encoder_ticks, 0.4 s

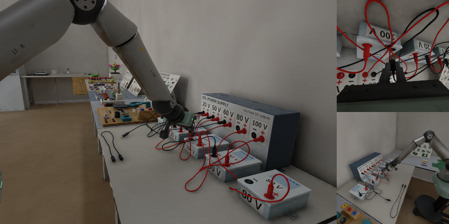R joints 8 46 16 97 -27 -13 6, 757 92 105, 76 27 -60, -35 94 -3, 13. Torso joints 501. Base. Camera 236 -508 375, 55 80 -25, 83 -56 3
2137,2568,2225,3147,1737,1896,2117,13,501,0,0,2048

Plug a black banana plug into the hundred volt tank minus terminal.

2131,2584,2216,3138,1742,1879,2113,0,501,0,0,2048
